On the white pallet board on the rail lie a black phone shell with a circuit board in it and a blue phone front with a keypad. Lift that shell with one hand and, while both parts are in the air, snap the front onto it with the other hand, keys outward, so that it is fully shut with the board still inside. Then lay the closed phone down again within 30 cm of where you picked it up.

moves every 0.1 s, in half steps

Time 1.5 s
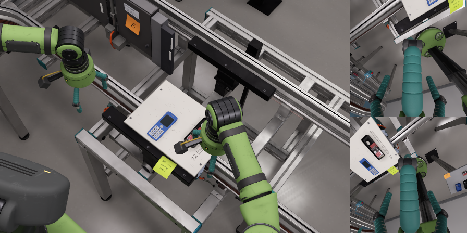C562 R539754360500600500578500437102e556709293 L451758408500600500578500437102e382693396

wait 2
L496498506500498500500
L489496513502496498500
L481494523502494498500
L470492532504492496500e468504490
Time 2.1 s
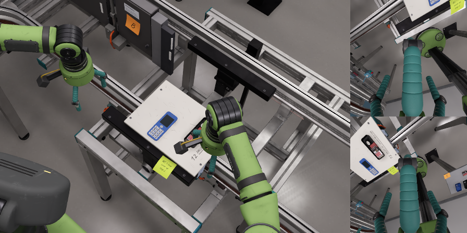C562 R539754360500600500578500437102e556709293 L449758409501600501579500439102e380693396

L460490540504488496500e461504486
L451488547504486494500e451508483
L441490553504484492500e445516481
L433492556503482490500e437526480
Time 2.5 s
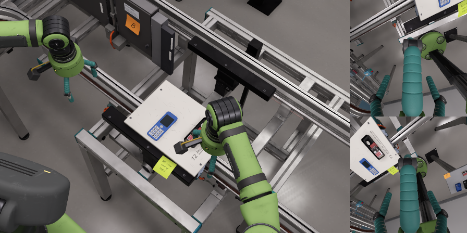C562 R539754360500600500578500437102e556709293 L442756416504600503583499444102e373695394

L425498558503482490500e433532478
L419504556501480490500e433540478
L417512553499482488500e431548476
L417522549497482486500e435558478
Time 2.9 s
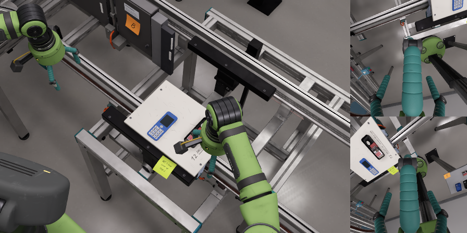C562 R539754360500600500578500437102e556709293 L429756425510599504588493454102e362701390

L422532542495484486500e439570481
L430546536493488486500e445580483
L442560527489492483500e457588490
L461572520487498483500e466598494
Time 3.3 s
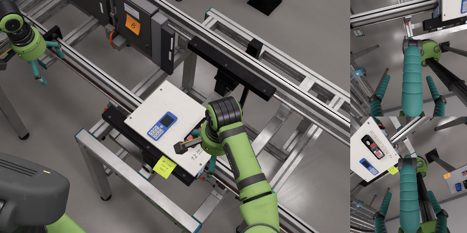C562 R539754360500600500578500437102e556709293 L417762431519598502590483461102e352713387

L481580513487502481500e478604501
L504586504485510483500
L528588500485516483500e511604517
L555590491487524483500e533604526
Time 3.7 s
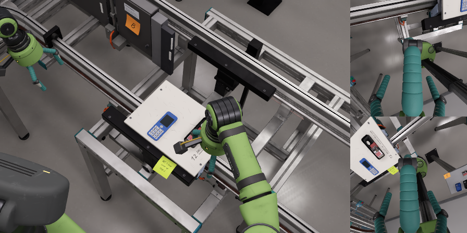C562 R539754360500600500578500437102e556709293 L416776433529595493586470459102e351732388

L577584488489532483500e546590531
L597576483491538485500e566588540
L613564478495544486500e580576544
L626552475499550488500e592560547
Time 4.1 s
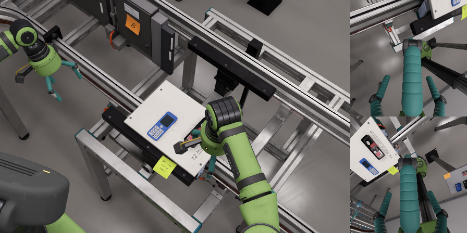C562 R539754360500600500578500437102e556709293 L430789431535592480574460446102e360746394

L634540471503554490500e602546548
L636526469506558494500e611528548
L634514469512560497500e616512546
L628502469516560501500e618496543
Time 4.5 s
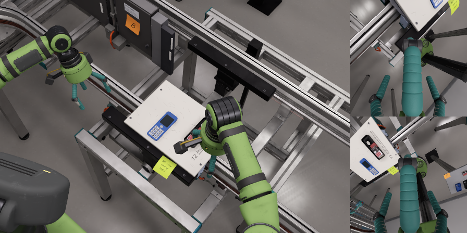C562 R539754360500600500578500437102e556709293 L451794426531591472551459425102e377752402

L620494471520558503500e614484536
L610486474524556505500e610474530
L599480477526554507500e605464524
L587476483528550510500e599452520
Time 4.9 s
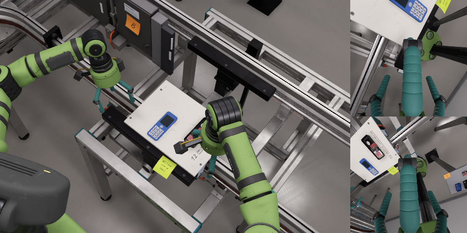C562 R539754360500600500578500437102e556709293 L470793422519595474525470408102e396749408

L577472488528546510500e591452513
L565470492528542510500e582448509
L556468495525536511500e572452502
L546470499525532511500e562454499
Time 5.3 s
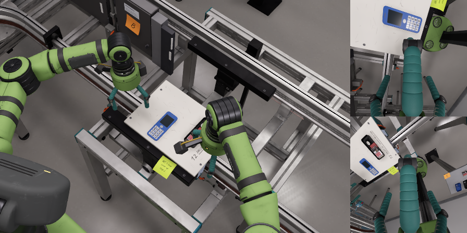C562 R539754360500600500578500437102e556709293 L482788420508599485502485401102e410741410

L538472502524526509500e554454499
L530474502520522509500e540462496
L524478503516518507500e532470496
L518482503512512505500e524474497
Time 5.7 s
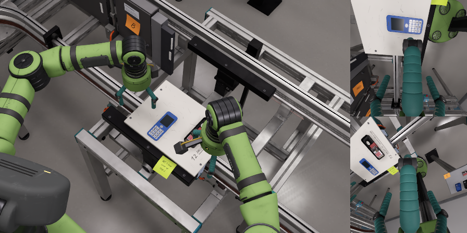C562 R539754360500600500578500437102e556709293 L487784421502600496489496401102e418734409

L510490503508508502500e516486497
Le508490498
hold
hold
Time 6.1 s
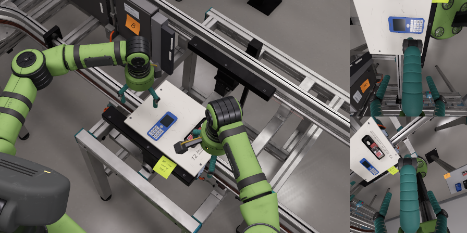C562 R539754360500600500578500437102e556709293 L488782421500600500485500401102e420732409

hold
hold
R498506506506508500500 L502502500
R495512512512516501496 L502504500
R493520520518526503500 L504506500
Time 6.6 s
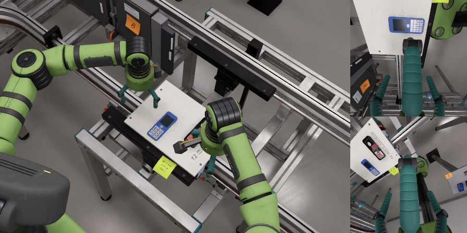C562 R538755361500600502576502435099e556710293 L489783421500600500485500401102e420732409

R493526524524532503496 L504506498
R491530526526536503500 L506508498
R490530528528538502497 L506510498500500500496
R490530528530540502500 L506512498
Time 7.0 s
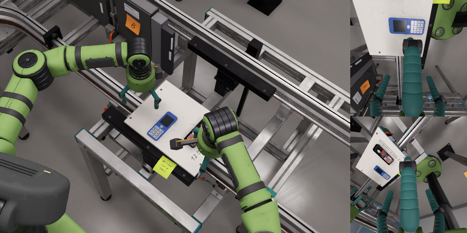C562 R537759365500599516562512422093e558713290 L489784421500600500485500401101e421733409

R488530529530540504497 L504514498500500500496
R490532528530540504500 L506514500
R490530530530538504500 L506514500
R492532528530538502500 L508516500
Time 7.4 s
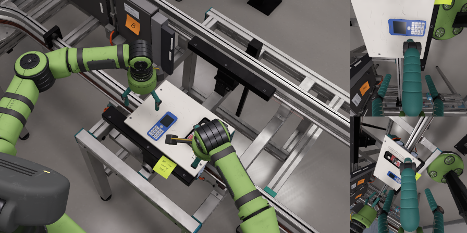C562 R535764370504595531543527414090e559716287 L490786421500600500485500401097e422734408

R490530528530538502495 L508516498502500500496
R490530528530540504500 L510518499
R490530528530540504497e502518504 L510518497
R490530528530540504500e499516510 L510520497500502500500
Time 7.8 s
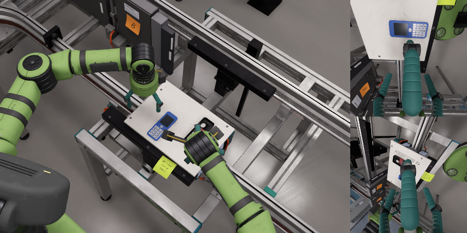C562 R534769374511589545523542412082e560719287 L492789421500600500485500401093e423735408

R490530528528538504497 L510522499500502500496
R490530528530538504500 L510522499
R492530528530540504500 L510522499
R490530528530540502500 L510518499500500500500
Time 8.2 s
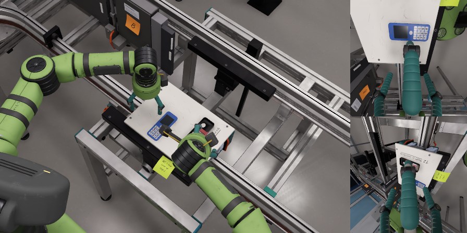C562 R533774379521581555503556417079e560723289 L493792420500600500485500401089e425737407

R490528528530540502495 L510518499500500500497
R491530526530540502500 L508516498
R493530526530540504497 L508516498
R493530526530540504500 L506516498
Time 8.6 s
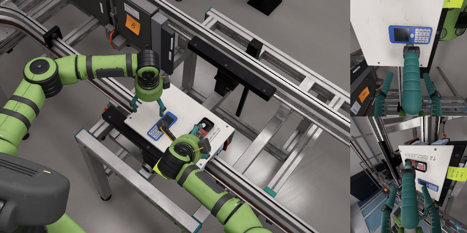C562 R531779383533571562485568429071e558730295 L495795420500600500485500401086e426738407

R493530526530540504497 L508514498
R490534528530540502500 L506512498
R490540532528538502500 L506510500500500500497
R486556537524532501500 L504510500
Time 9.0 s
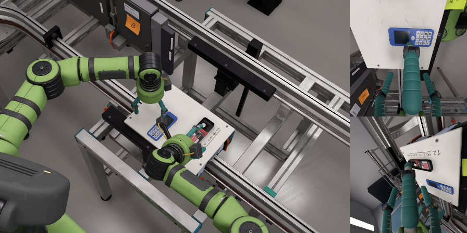C562 R530785387546562564469578446068e554739304 L496797420500600500485500401085e427739406

R486570541518522501500 L504510500500500500496
R486570537510512501500 L504508500
R490558528 L504508500
R493536516
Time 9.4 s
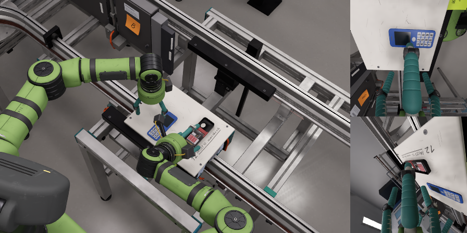C562 R528795394552557563464582456068e548748310 L497799420500600500485500401081e428740406

hold
hold
hold
hold
R502508504
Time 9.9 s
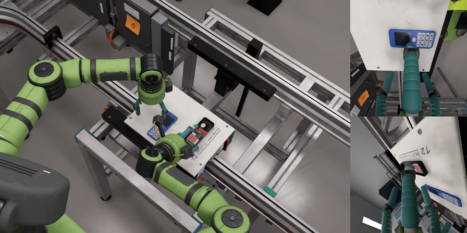C562 R527797394552557563464582456068e547749311 L497799420500600500485500401081e428740406

R502516504e496500506
R504528506e493498510
R504534508e491490516
R504536508e491496514
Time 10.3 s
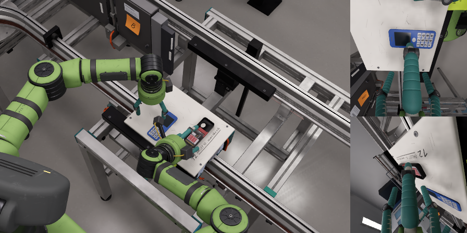C562 R528801395552557563464582456068e546749312 L497799420500600500485500401081e428740406

R504532506e494502508
R502526502e494506506
R502518500
hold
